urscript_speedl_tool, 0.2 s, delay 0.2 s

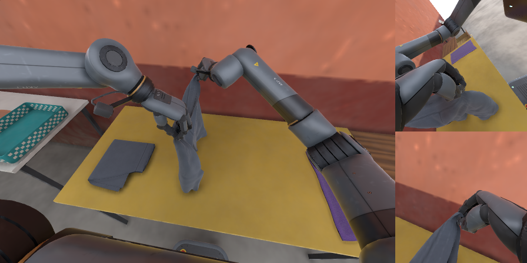R 5 322 592, -40 82 41, 12 -40 91, 0, tips 18 46 120, 25 59 124, 6 57 124, -13 53 121. L -64 319 268, 1 100 0, -100 1 -1, 0, tips 17 -48 119, 24 -56 123, 6 -59 124, -13 -55 121. Base. Head 9 49. Camera 963, 0 75 66, 100 0 0

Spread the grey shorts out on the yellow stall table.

speedl(in_tool([0.129, 0.031, -0.005, -0.04, 0.01, -0.02]), a=5) # right
rq_move(255) # right
set_thumb([0.000, 0.000, 0.000]) # right
set_index([0.000, 0.000, 0.000]) # right
set_middle([0.000, 0.000, 0.000]) # right
set_ring([0.000, 0.000, 0.000]) # right
speedl(in_tool([-0.017, 0.112, -0.079, 0.01, -0.03, -0.01]), a=5) # left
rq_move(255) # left
set_thumb([0.000, 0.000, 0.000]) # left
set_index([0.000, 0.000, 0.000]) # left
set_middle([0.000, 0.000, 0.000]) # left
set_ring([0.000, 0.000, 0.000]) # left
set_base([0.000, 0.000, 0.00])
set_head([0.00, 0.00])
